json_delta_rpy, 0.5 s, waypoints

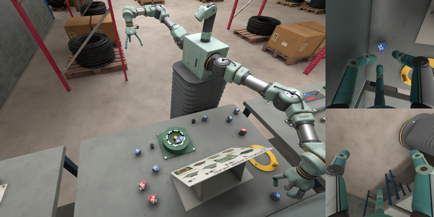R 385 -519 1154, 0 0 -100, 0 100 0, 142, tips 0 -82 147, 71 41 147, -71 41 147. L 91 848 949, 2 14 -99, 53 -84 -11, 35, tips 0 41 147, 15 -9 147, -15 -9 147. Base. Camera 695 776 1702, -29 -62 -73, -91 42 0

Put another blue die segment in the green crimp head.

{"right": {"position": {"x": -0.6, "y": -0.4, "z": 0.1}, "rotation": {"roll": 0.1, "pitch": -0.1, "yaw": 0.0}}, "left": {"position": {"x": 16.6, "y": 12.5, "z": -12.3}, "rotation": {"roll": 0.7, "pitch": -0.5, "yaw": 0.0}, "thumb": {"thumb_x": 0.0, "thumb_y": 0.2, "thumb_z": 0.0}, "index": {"index_x": -0.7, "index_y": 0.2, "index_z": 0.5}, "middle": {"middle_x": 0.9, "middle_y": 0.0, "middle_z": 0.5}}, "base": {"forward": 0.1, "left": -0.1, "turn_left": 0.0}}
